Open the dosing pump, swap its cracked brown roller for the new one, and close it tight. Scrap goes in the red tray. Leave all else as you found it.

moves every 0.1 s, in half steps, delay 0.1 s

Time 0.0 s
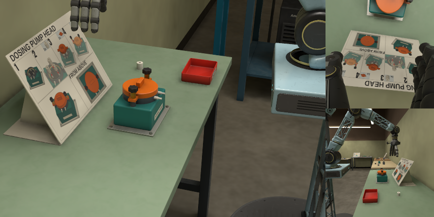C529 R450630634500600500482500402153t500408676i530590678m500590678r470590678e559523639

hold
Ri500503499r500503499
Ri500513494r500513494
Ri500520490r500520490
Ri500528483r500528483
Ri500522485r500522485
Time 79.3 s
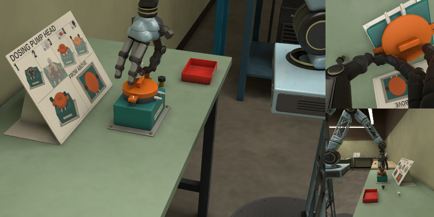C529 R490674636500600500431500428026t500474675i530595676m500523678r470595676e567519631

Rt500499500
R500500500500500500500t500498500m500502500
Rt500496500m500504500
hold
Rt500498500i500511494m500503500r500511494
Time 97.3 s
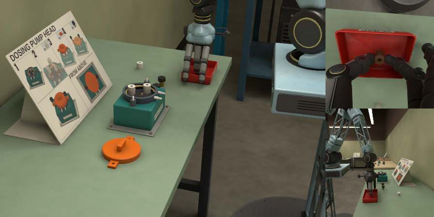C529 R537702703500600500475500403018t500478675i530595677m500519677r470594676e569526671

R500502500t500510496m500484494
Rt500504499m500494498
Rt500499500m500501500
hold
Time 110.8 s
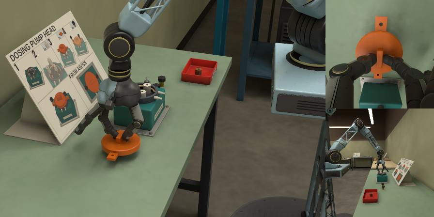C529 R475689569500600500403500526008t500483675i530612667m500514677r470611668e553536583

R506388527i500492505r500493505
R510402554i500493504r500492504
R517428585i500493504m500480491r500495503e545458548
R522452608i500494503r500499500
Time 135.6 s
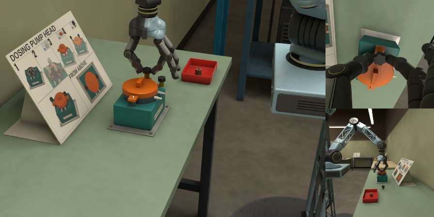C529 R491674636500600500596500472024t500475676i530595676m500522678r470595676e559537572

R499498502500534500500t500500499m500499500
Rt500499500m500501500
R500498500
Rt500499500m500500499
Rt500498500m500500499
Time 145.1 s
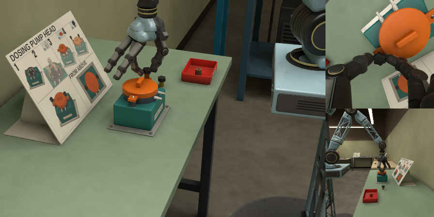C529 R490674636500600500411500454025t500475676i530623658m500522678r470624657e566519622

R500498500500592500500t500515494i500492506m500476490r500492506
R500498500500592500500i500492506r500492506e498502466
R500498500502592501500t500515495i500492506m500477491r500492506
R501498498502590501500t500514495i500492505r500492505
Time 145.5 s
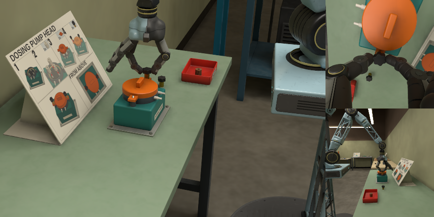C529 R490674637500600500402500522022t500476675i530614665m500521677r470615665e565520615

R500498500500590500500i500492505m500478491r500492505
R500498500500594500500i500492505r500492505
R500498500502594501500i500492505m500478492r500492505
R500498500502594501500i500492504m500479492r500492505
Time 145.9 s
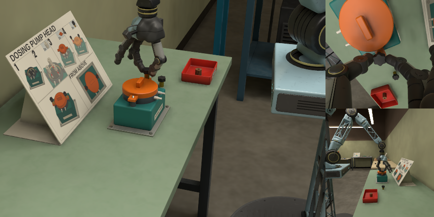C529 R490674637500600500440500580023t500476675i530604672m500521677r470605671e565521608

R500498500500594500500
R500498500500594500500t500513496i500495502e495512456
R500498500500594500500i500496502m500480492r500499500
R500496500500596500500t500512496
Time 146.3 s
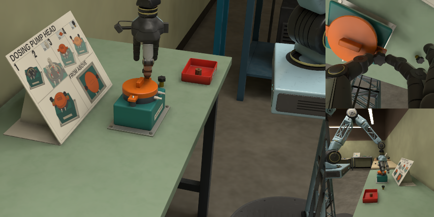C529 R491674637500600500509500600023t500476675i530597675m500522678r470598675e564524599

R500498500500598500500
R498498499501598498500t500511496m500482493r500498501
R498498499503598499500r500497501e490526440
R500498500502598501500t500510497m500483494
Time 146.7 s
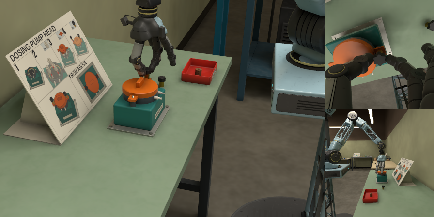C529 R491674636500600500574500567023t500476675i530594677m500522678r470597675e562528588

R500496500502600501500
R499498502500600500500
R500498500500596500500m500484494e486538439
R500498500500594500500t500508497m500485495
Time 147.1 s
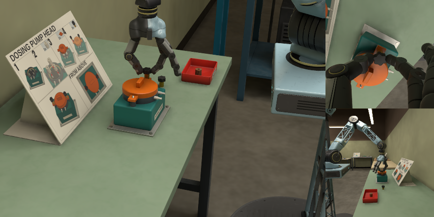C529 R491674636500600500600500497023t500476675i530594677m500522678r470595676e559535575

R500498500500570500500t500504499m500493498
R500498500500530500500t500500499m500499500
Rt500499500m500501500
R500498500
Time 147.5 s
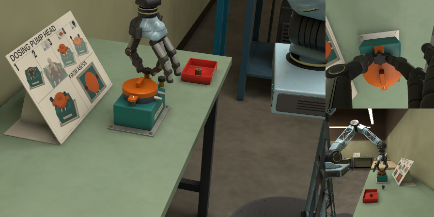C529 R491674636500600500590500457026t500475676i530594677m500523679r470595676e558539570

Rt500499500m500500499
Rt500498500m500501499
Rt500494500i500504498m500505499r500504498
Rt500495500i500516491m500506500r500515492
Rt500497500i500517491m500504500r500517491
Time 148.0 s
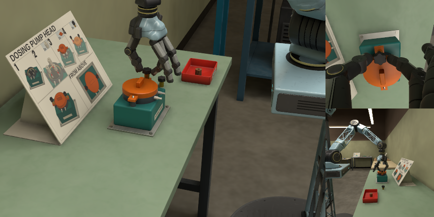C529 R490674636500600500591500458035t500470676i530599674m500528678r470600674e558539570

R500500500500498500500i500516490m500501500r500516490
R500500500500470500500i500515489r500515489
R500500500500430500500i500513490r500512490
R501500503500408500500r500509493
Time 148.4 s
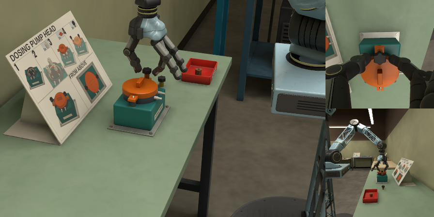C529 R490674636500600500598500483037t500469676i530619661m500529678r470620661e559536574

R501500503500404500500i500505496r500505496
R500500500500404500500
R500498500500404500500
R500498500500404500500e511476550
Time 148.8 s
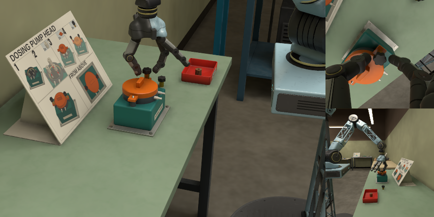C529 R490674637500600500584500554037t500469676i530624658m500529678r470624657e562529587

R500500500498404499500
R500500500498402499500
R500500500497402501500
R502500501499404502500
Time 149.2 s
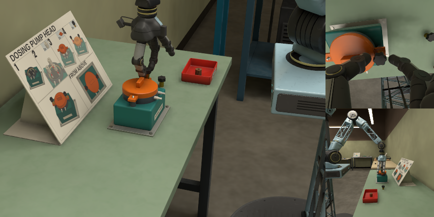C529 R490674636500600500524500597037t500469676i530624657m500529678r470624657e563524599

R502498501500406500500
R500498500500408500500e504490533
R500500500498410499500
R501500498498408499500t500501500
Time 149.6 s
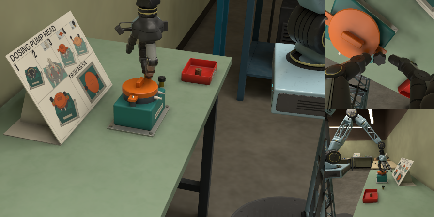C529 R490674636500600500455500589037t500469676i530624657m500529678r470624657e564522607

R500500500500408500500t500504500m500496500
R501500503500408500500t500505500
R500500500500432500500t500505500m500496500
R500498500498472499500t500505500m500496500
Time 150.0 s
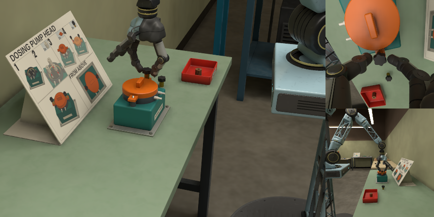C529 R490674636500600500410500544029t500473676i530624657m500526678r470624657e565520614

R502498501498520499500t500500501m500496500
R500500500500564500500t500503499m500496499r500499501
R500500500502588501500t500510496i500495504m500485494r500494505e495508463
R500500500502594501500t500517493i500493506m500476490r500493506
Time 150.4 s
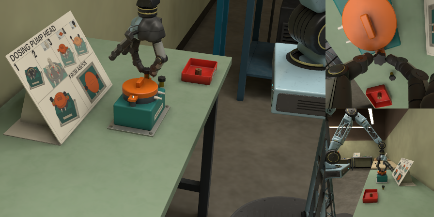C529 R491674636500600500433500574025t500475676i530623658m500523678r470623658e565521610

R500500500500594500500i500492506r500492506
R500498500500594500500t500517494i500492506m500475490r500492506
R500498500500592500500i500492506r500492506
R500498500502594501500i500492505r500492505e496514454
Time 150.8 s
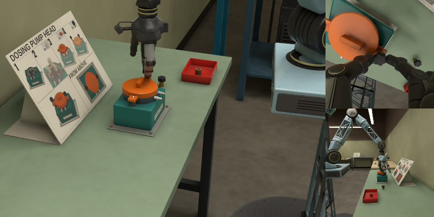C529 R491674636500600500498500600023t500477675i530613666m500522677r470613666e564523602

R500498500502596501500t500516494i500492505r500492505
R500498500500596500500t500516494i500492505m500477491r500492505
R499498502500596500500t500515495i500492505r500492505
R500498500500598500500t500514495i500492505m500478492r500492505e491524443
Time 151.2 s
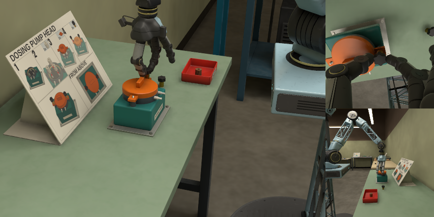C529 R490674636500600500566500575023t500477675i530604672m500522677r470604672e562527592

R500498500500598500500i500493504m500479492r500494503
R500498500501596498500m500480492
R500498500503596499500t500513495i500498501
R500498500502596501500m500481493r500498501
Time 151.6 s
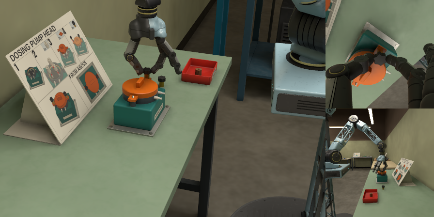C529 R490674636500600500600500509023t500477675i530597676m500522677r470597675e560533579

R500498500500596500500i500499500r500497501
R500498500500574500500t500506498m500490497r500499500
R500498500500536500500t500501500i500501500m500499500r500501499
Rt500499500i500501500m500501500
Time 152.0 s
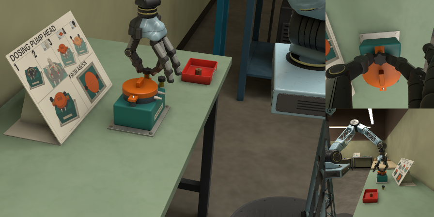C529 R490674636500600500590500457024t500476676i530597676m500523678r470596676e558539570

hold
Rt500499499m500500499r500501500
Rm500500499
Rt500496500m500504500
Rt500496500m500504500
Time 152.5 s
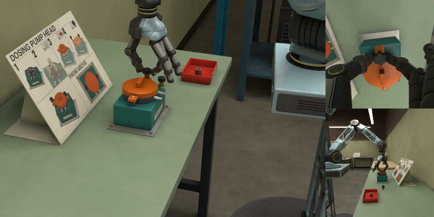C529 R490674636500600500591500458028t500474675i530598676m500525677r470598675e558539571

R500498500500498500500i500503498m500503500r500503499
R500500500500470500500t500497500i500514492m500501500r500515492
R502502501500432500500i500516490r500516490
R501500503500412500500i500515490r500517488e512468548
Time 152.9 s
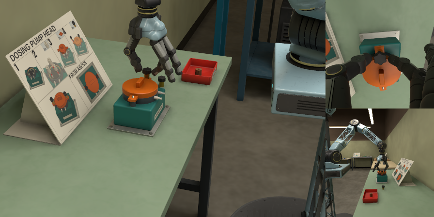C529 R490674636500600500596500473035t500470675i530606671m500528678r470607671e559536575

R500498500500404500500i500512491r500510492
R501500498500402500500i500511491r500511491
R500500500500402500500i500508493
R500500500500404500500r500508493
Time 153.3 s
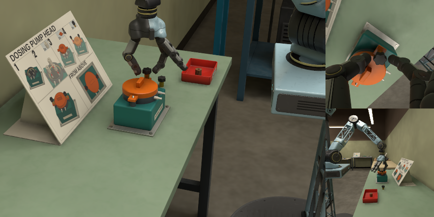C529 R491674636500600500589499545036t500469675i530621660m500528678r470618663e561529587

R500498500498404499500i500503498r500505496
R500498500498402499500r500505496
R502500501497402501500e509482545
R500500500499404502500
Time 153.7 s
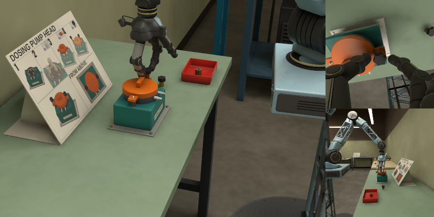C529 R490674636500600500534500594036t500469675i530625657m500528678r470624658e563524598

R500500500500406500500
R501500503500406500500r500502498
R502498501498408499500
R502498501498408499500r500502498
